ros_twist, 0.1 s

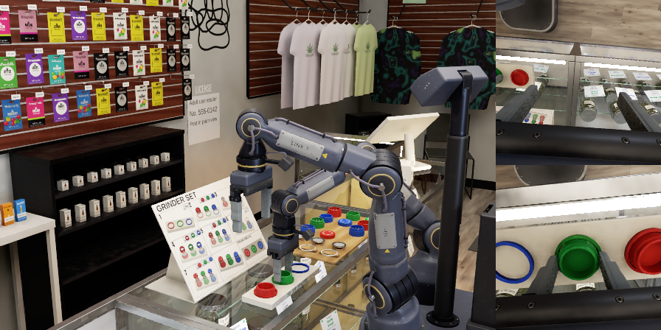R 407 151 41, 0 1 -100, 0 100 1, 55. L 309 472 323, 0 0 -100, 0 100 0, 110. Base. Camera -368 1510 748, 54 -81 -23, -83 -55 0

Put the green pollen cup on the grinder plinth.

right_twist: {linear: {x: -0.001, y: 0.003, z: -0.003}, angular: {x: 0.00, y: 0.00, z: 0.00}}
right_gripper: {position: 0.068}
left_twist: {linear: {x: 0.000, y: 0.000, z: 0.000}, angular: {x: 0.00, y: 0.00, z: 0.00}}
left_gripper: {position: 0.110}
cmd_vel: {linear: {x: 0.000, y: 0.000}, angular: {z: 0.00}}
